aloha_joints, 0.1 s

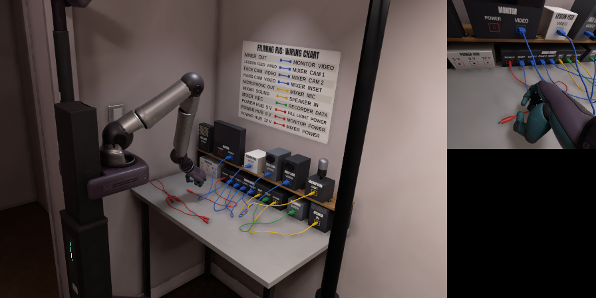R joints 20 57 20 125 9 -38 18, 484 41 61, 13 44 -89, 85 -52 -13, 6, tips 18 32 106, 18 62 108, 7 44 74, -10 40 66, -21 39 59. Torso joints 784. Base. Camera -597 -1245 858, 66 67 -34, 72 -69 5
[0.356, 1.001, 0.352, 2.175, 0.155, -0.664, 0.313, 0.06, 0.018, 0.032, 0.106, 0.018, 0.062, 0.108, 0.007, 0.044, 0.074, -0.010, 0.040, 0.066, -0.021, 0.039, 0.059, 0.784, 0.000, 0.000, 0.000]

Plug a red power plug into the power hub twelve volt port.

[0.597, 1.062, 0.432, 2.082, -0.442, -0.437, 0.205, 0.05, 0.018, 0.032, 0.106, 0.018, 0.061, 0.108, 0.007, 0.044, 0.075, -0.010, 0.040, 0.065, -0.021, 0.039, 0.059, 0.784, 0.000, 0.000, 0.000]
